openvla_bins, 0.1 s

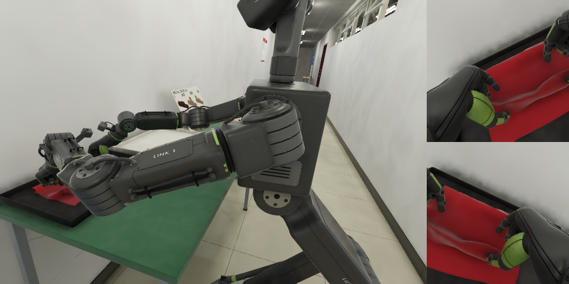R -459 99 891, -14 99 5, -94 -15 30, 28, tips 15 17 124, 15 76 125, 6 43 74, -10 40 66, -21 39 60. L -494 144 764, 6 82 57, 94 15 -31, 28, tips 15 -17 125, 15 -77 125, 6 -44 74, -10 -40 66, -21 -39 60. Base. Camera 1235, 6 -94 -33

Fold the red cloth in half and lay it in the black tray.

127 130 129 128 128 128 73 128 128 128 128 128 128 128 128 128 128 128 128 128 128 128 127 130 129 128 128 128 75 128 128 128 128 128 128 128 128 128 128 128 128 128 128 128 128 128 128
